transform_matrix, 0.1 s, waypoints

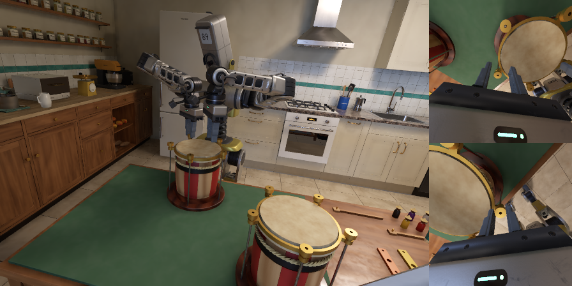R 382 17 245, 0 0 -100, -42 -91 0, 24. L 511 173 304, 0 0 -100, -73 -68 0, 38. Base. Camera 1212 463 572, -87 -34 -36, -40 91 8
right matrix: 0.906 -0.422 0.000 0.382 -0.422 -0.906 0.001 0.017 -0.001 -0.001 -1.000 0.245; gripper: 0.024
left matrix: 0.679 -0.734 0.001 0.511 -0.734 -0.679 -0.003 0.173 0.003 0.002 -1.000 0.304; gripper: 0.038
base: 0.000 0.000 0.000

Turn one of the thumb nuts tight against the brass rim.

right matrix: 0.906 -0.423 0.000 0.382 -0.423 -0.906 0.001 0.018 0.000 -0.001 -1.000 0.245; gripper: 0.000
left matrix: 0.862 -0.506 0.003 0.499 -0.506 -0.862 -0.002 0.186 0.004 0.000 -1.000 0.303
